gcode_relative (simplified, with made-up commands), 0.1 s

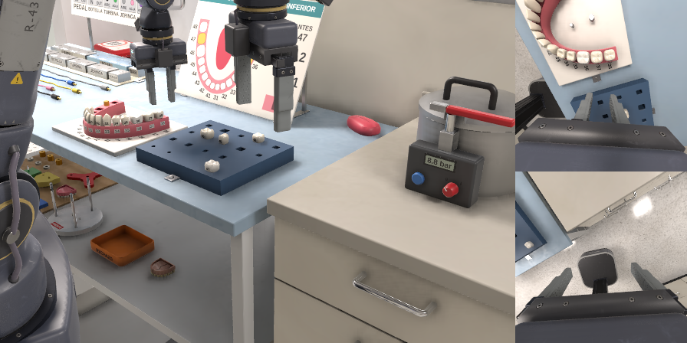R 443 -139 252, 0 0 -100, -12 -99 -1, 110. L 519 387 112, 0 0 -100, 100 -10 0, 31. Base. Camera 34 -781 511, 48 77 -42, 85 -53 -1

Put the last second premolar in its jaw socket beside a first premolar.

T2 G91 G1 X14.0 Y-22.8 Z-0.5 A0.1 B-0.1 C4.3 S31.5
